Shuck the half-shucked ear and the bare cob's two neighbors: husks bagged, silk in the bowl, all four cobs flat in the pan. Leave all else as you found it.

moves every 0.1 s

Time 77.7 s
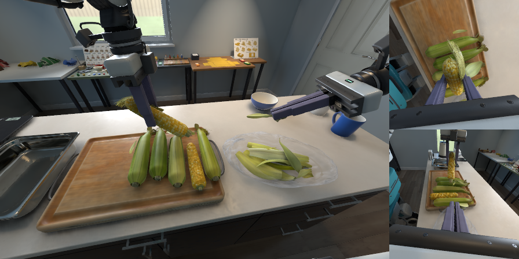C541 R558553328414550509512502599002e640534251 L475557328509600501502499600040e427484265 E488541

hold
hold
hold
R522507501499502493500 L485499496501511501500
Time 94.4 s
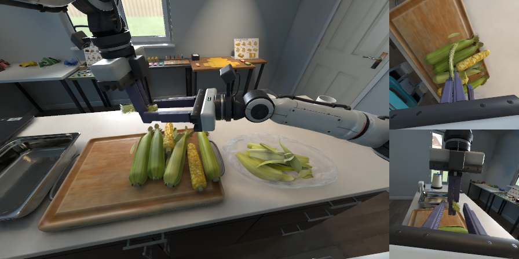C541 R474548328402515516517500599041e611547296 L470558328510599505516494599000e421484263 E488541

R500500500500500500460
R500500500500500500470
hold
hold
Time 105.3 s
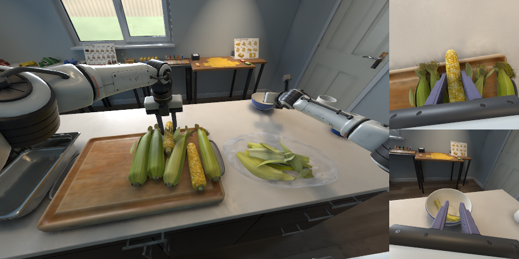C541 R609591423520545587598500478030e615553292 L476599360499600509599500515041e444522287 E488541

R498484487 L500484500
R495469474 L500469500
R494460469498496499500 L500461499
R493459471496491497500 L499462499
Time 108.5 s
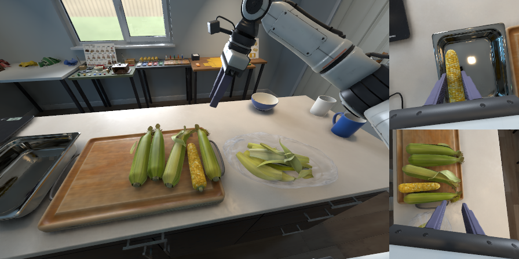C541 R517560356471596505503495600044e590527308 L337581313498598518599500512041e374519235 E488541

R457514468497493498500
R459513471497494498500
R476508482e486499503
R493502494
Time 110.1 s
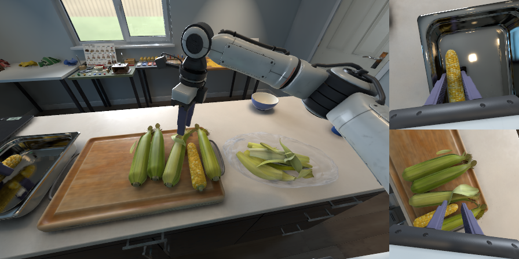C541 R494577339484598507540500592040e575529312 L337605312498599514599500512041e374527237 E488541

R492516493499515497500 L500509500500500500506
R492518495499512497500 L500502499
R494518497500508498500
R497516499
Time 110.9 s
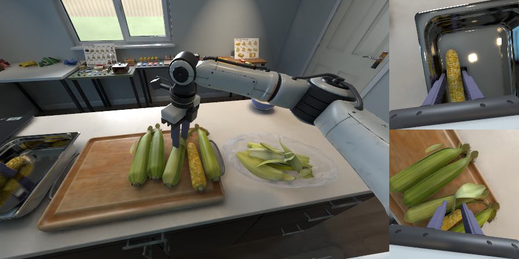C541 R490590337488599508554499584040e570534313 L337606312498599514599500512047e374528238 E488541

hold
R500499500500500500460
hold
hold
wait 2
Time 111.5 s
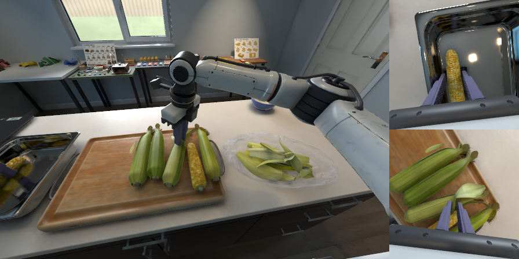C541 R490589337488599508554499584006e570534313 L337607312498599514599500512047e374528238 E488541

hold
hold
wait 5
R498488496 L500488500
R496475492 L500474500
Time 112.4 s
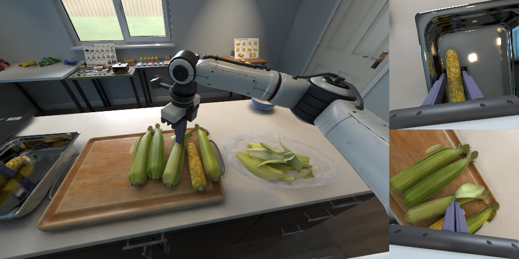C541 R490587336488599508554499584001e570533313 L337605312498599514599500512047e374527237 E488541

R495470491 L500460500
R496470491500499500500 L500452500
R500466492499496501500 L503447500
R504461492499492501500 L508445499
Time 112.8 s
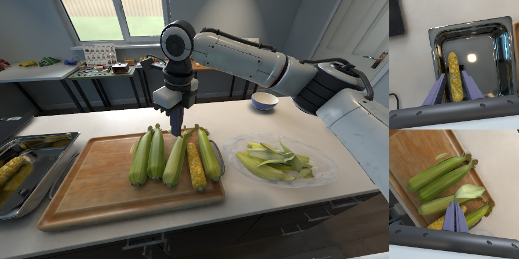C541 R488573332487599508551500586001e568526313 L337584312498599515599500512047e375521236 E488541

R513460492500488501500 L521449498500500500500e503478490
R523463493500486502500 L535458497501500500500
R538473495500485502500e536488493 L546469495
R551485496500485501500e549490488 L553477495501499500500
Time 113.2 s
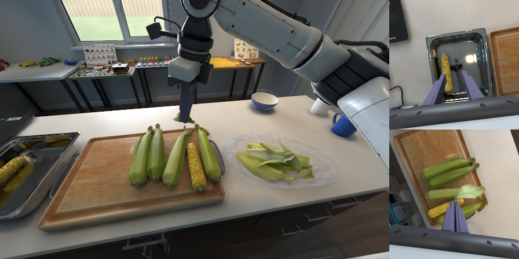C541 R499558330484598505533500594001e578520311 L351566311497599516599500513047e374514230 E488541

R557495497500486501500e553499485 L557482495
R559500498499487501500 L558484495501499499500
R559502498499488501500 L558485496
R559502498500488500500 L557485495501500499500
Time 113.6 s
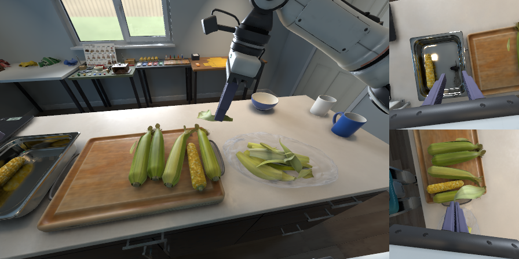C541 R524557329480598502513501599001e601523303 L376558309497598518599501514047e374511224 E488541

R559502498500487500500 L558485495501500499500e505487500
R558502497500487501500 L558485495501499499500
R559503498500488501500 L558484495501499499500
R559502498500488500500e531506470 L554486495501500499500
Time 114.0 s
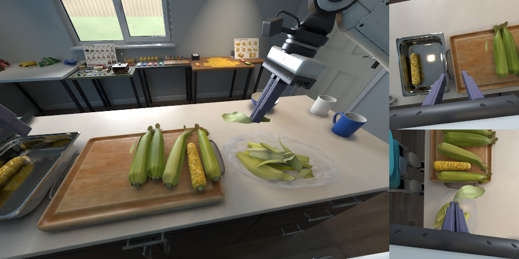C541 R550558328478598498495500600001e618529291 L401551307496598520599501515047e377505226 E488541

R559502498500487500500e527504470 L533492497
R559502498500487501500e524505470 L511497499
R558504498500488501500
R556508498500488500500
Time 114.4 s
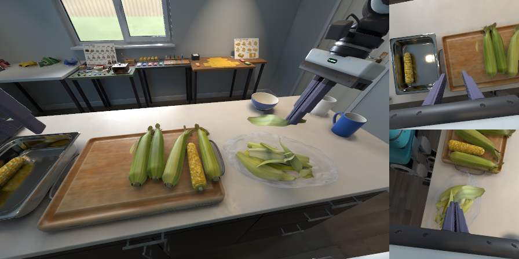C541 R577559327477597494476500597001e630531277 L410548306497598521599500515047e378502228 E488541

R549518498500488500500
R538529498500490500500
R523537499500493500500
R509541500501496500540
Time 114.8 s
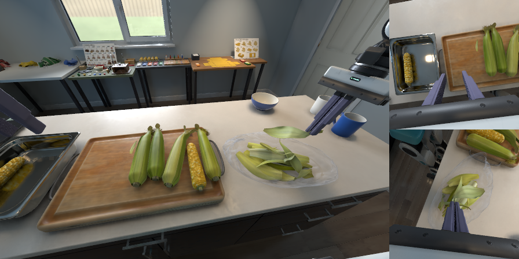C541 R593571326477597490462500593001e635534268 L410548306497598521599500515047e378502228 E488541

R502543501501497500540
R500541500500497500540
R500525500500499500540
R501508500500500500523
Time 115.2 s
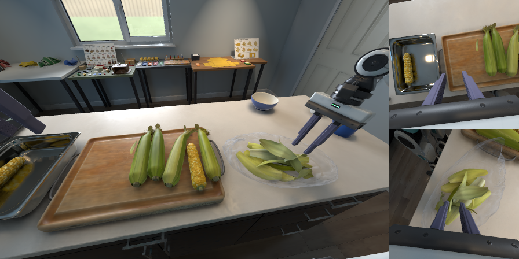C541 R594587326477597490459500591041e636536264 L410548306497598521599500515047e378502228 E488541

hold
hold
hold
hold
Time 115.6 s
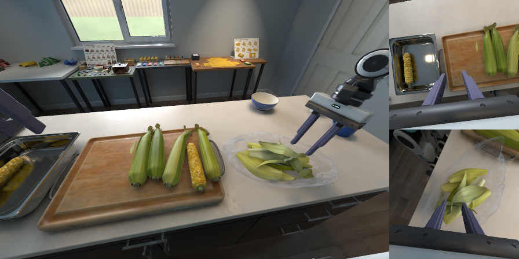C541 R594586326477597490459500591043e636536264 L410548306497598521599500515047e378502228 E488541

hold
hold
R500478500497508500500
R498457500495517501500
R492454501493521502500
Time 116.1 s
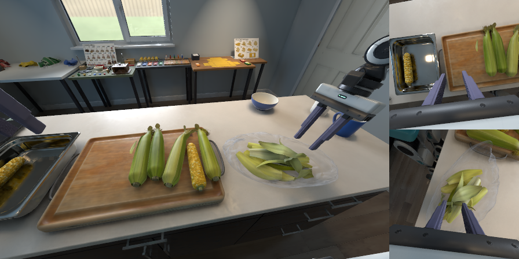C541 R594577326475596490471503596043e635535266 L410548306497598521599500515047e378502228 E488541

R486462501492523502500e492493515
R478472502491525502500e492492515
R472481503490526502500
R469487504490527502500
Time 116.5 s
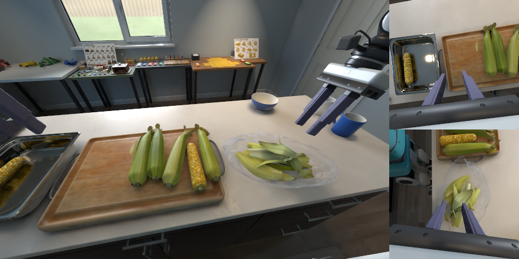C541 R585564327468594487507516599043e632533273 L410549306497598521599500515047e378502228 E488541

R467490505491527503500
R466492504491527503500 L500500500
R466493504491527502500
R465495505491527502500
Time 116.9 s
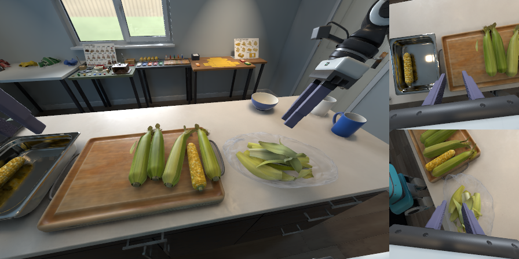C541 R570560329460591490545529584043e630532277 L410549306497598521599500515047e378502228 E488541

R464497505491527503500
R462501505491526503500
R460506506491526503500e494497508
R458514507492525502500
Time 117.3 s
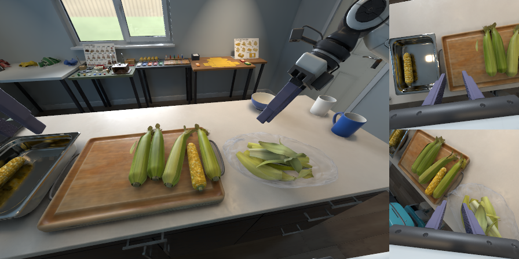C541 R553561331454589495572541555043e627532281 L410549306497598521599500515047e378502228 E488541

R457520507493523502500
R458526506493520502500
R461531505494517502500
R462534505495515502500
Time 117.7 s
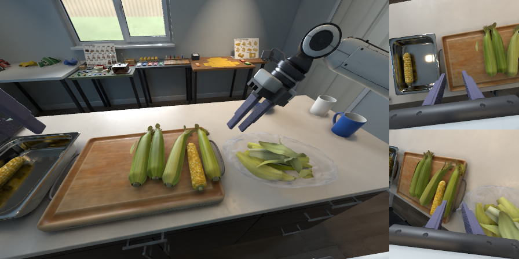C541 R535572334451587500584547526043e622534287 L410549306497598521599500515047e378502228 E488541

R464532505496514502500
R478520503
R493507501500503501500
hold
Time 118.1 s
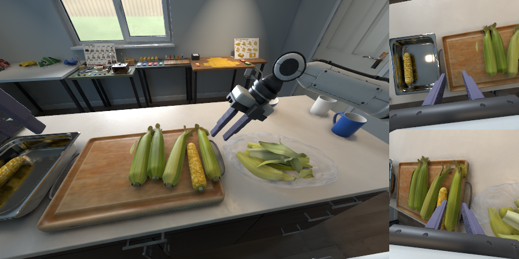C541 R525581335450587503586549513043e619537291 L410549306497598521599500515047e378502228 E488541

R501499500500500500500
hold
hold
R493511498501500497500
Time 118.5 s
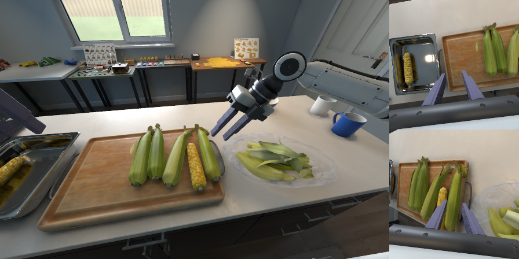C541 R525581335450587503586549513043e619537291 L410549306497598521599500515047e378502228 E488541

R486523495501499494500
R485525495501499495500e488501511
R488521496501500496500
R492517497
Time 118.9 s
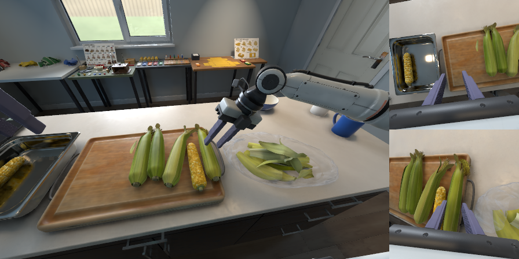C541 R519590333457590504589542514043e614537295 L410549306497598521599500515047e378502228 E488541

R494514498
R497507499
R499502500
R500500500
R500500500500500500460
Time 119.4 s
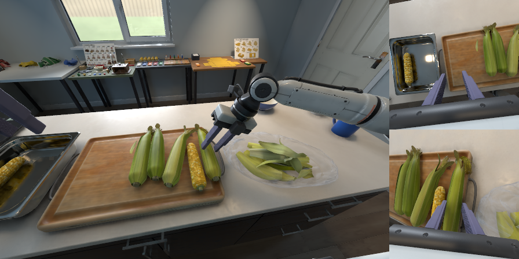C541 R517594333457590504590542514043e613539296 L410548306497598521599500515047e378502228 E488541

R500500500500500500460
R500500500500500500460
hold
R500500500500500500466
hold
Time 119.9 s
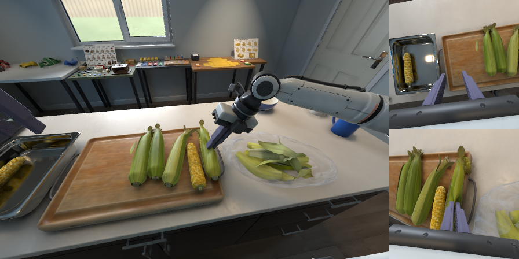C541 R517593333457590505589542515002e613539296 L410548306497598521599500515047e378502228 E488541

hold
hold
hold
hold
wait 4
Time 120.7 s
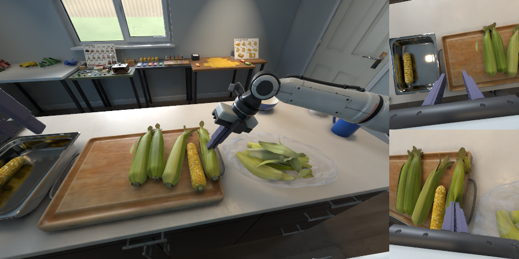C541 R518592333457590504590542514002e613539296 L410548306497598521599500515047e378502228 E488541

L499501503
hold
hold
hold
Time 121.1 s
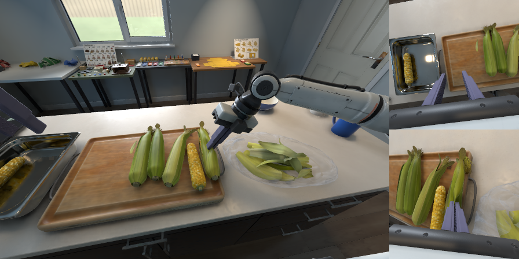C541 R518592333457590504590542514002e613539296 L410549306497598521599500515047e378502228 E488541

R500496495
R502486489 L501500501499499500529
R504478486 L511499503496495496500
R505475485 L523498504492491492500
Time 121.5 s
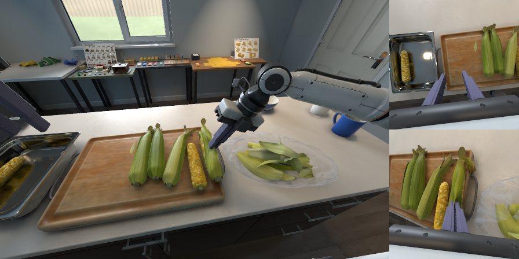C541 R519586328457590505590542514002e615537294 L413548307500599516598496520055e380501230 E488541

R505475486 L527498506490490490500
R505475486500499501500 L527498506489490490500
R504472486502496501500 L527498505489490490500e515491522
R503469486504494502500 L527497506490490490500
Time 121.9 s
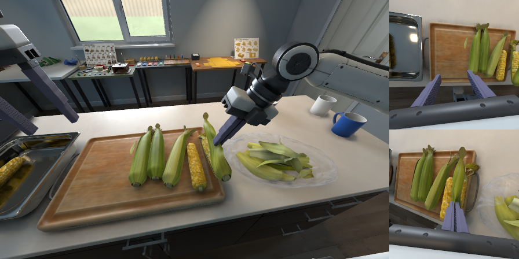C541 R521574321456590506589542519002e618533291 L425547309514599501592487537076e386497240 E488541

R501467488506490504500 L527497506490489490500
R500466489508487505500 L527497506490489490500
R499466491509486505500 L527497506490490490500
R499467492510486506500e506493492 L528497507490490489500
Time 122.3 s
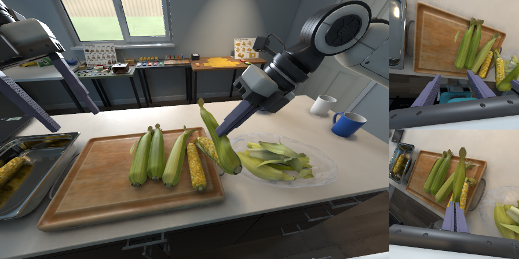C541 R521560317449585508580544541002e621530288 L437546312530595489582480553076e391497250 E488541

R497470495510485506500e506494493 L528497507490489489500
R496471499510485506500 L527496507490489490500
R495473502509486505500 L527496507490490490500
R494475504510486505500 L527496507490490490500
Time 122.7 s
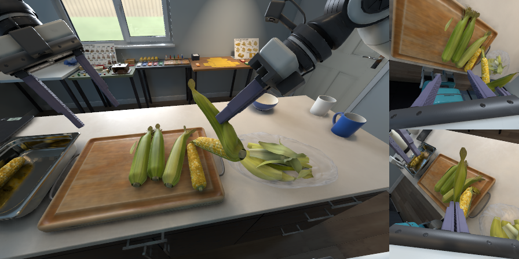C541 R519547316440580508565542563002e622528287 L450544315547586480569478569076e396499257 E488541

R493477506510486506500 L527495507490490490500
R492478508510486506500 L527495508490489490500
R492479510510486506500 L528496508490489490500
R492480511510486506500 L527495508490490489500
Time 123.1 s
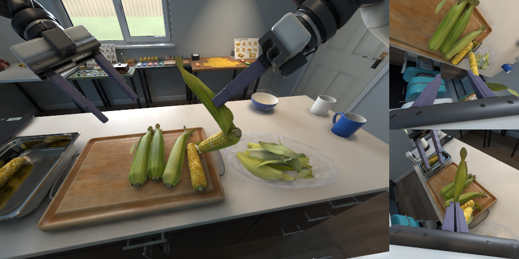C541 R516538320432573506545536581002e620528289 L462542319563574477553481583076e399503263 E488541

R491480511510485506500 L527495508490490489500
R492480511510486505500 L526495509490489490500e504506507
R492480511510486505500 L526495509490489490500
R492478510511486506500e489496509 L527494509490490490500
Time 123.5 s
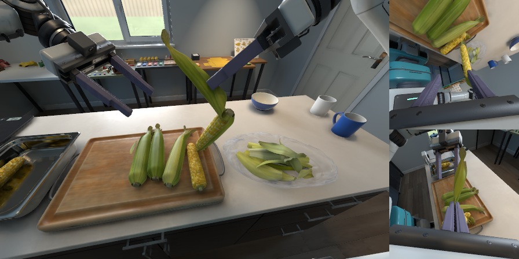C541 R512529325426567500523525594002e615529294 L473540323577560477537488592076e401506266 E488541

R493477509510486506500 L527494509490490489500
R495475507510486506500 L526494510490489489500
R496471504510486506500 L525495510490489490500
R498468502510486506500 L526494510490489490500
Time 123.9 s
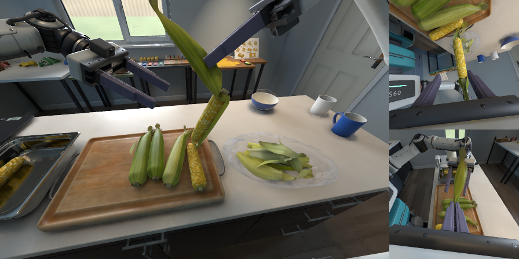C541 R510517328421561493500512599002e609526298 L485537327588544482520499598076e401510268 E488541

R500467500510486505500 L526494509490490490500
R500468499510487505500 L523495509490490490500
R499480499506492504500 L514497506494494494500
R500493500 L504499502498498498500
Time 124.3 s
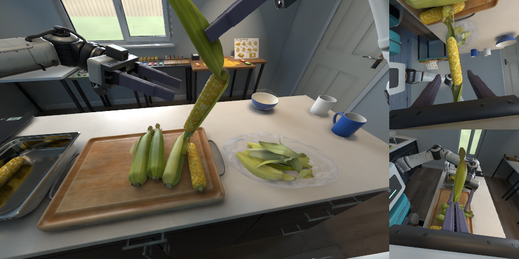C541 R510507328419557487485500599002e603523301 L493535330594532488510509599076e400514269 E488541

hold
hold
hold
hold
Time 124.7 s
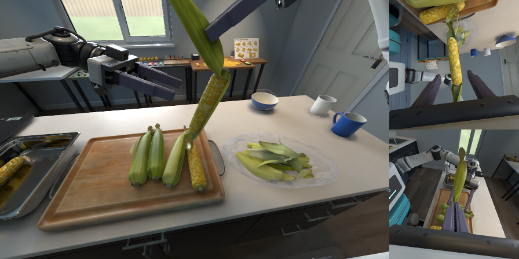C541 R510507328419557487485500599002e603523301 L493535331594532488509509599076e400514269 E488541

L501499499
L501499498
hold
hold
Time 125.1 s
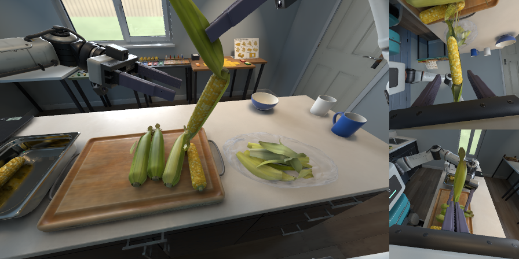C541 R510507328419557487485500599002e603523301 L493535330594532489509509599076e400514269 E488541

hold
hold
hold
hold
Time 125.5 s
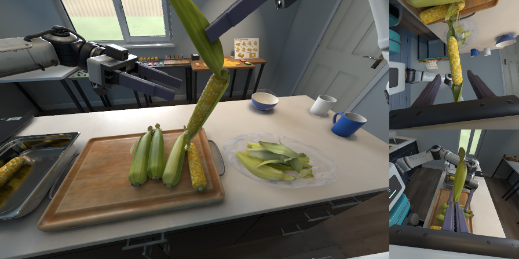C541 R510507328419557487485500599002e603523301 L493535330594532488509509599076e400514269 E488541

hold
hold
hold
hold
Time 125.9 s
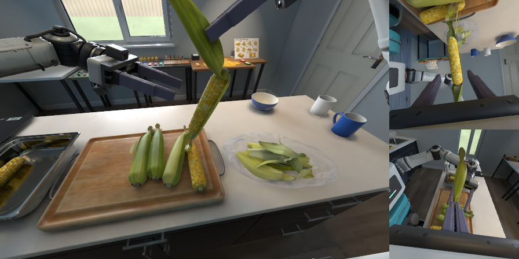C541 R510507328419557487485500599002e603523301 L493535330594532488509509599076e400514269 E488541

hold
hold
hold
hold
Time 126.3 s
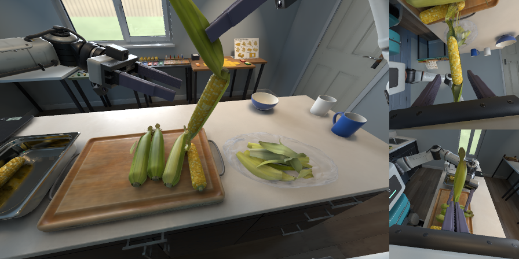C541 R510507328419557487485500599002e603523301 L493535330594532488509509599076e400514269 E488541

hold
hold
L515496500500502503500
L530493501500505505500
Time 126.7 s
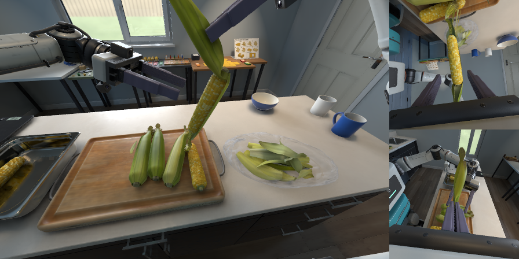C541 R510507328419557487485500599002e603523301 L498534330593534486512509599076e402513270 E488541

L537492501500506506500
L536493500499505506500e537486515
R499499499 L531498498499503504500
L527504496500501502500
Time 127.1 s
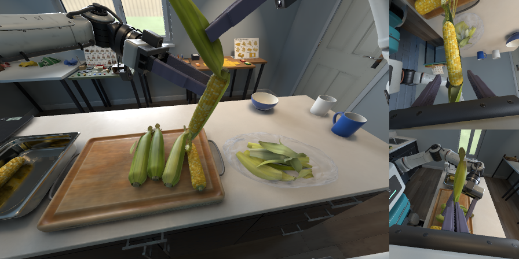C541 R510507328419557487485500599002e603523301 L513533330589541480517511598076e417508277 E488541

L524508496
L522509495500500500500
L514507497
hold
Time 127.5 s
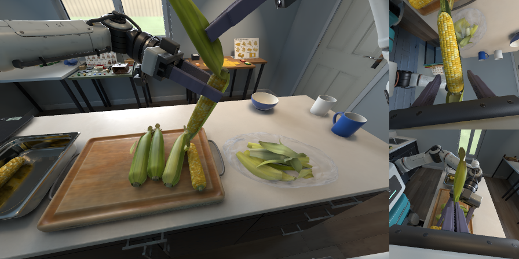C541 R510507328419557487485500599002e603523301 L520536328589541479518511598076e420508278 E488541

L499500500
L499500500500500500460
L500500500500500500460
L500500500500500500460
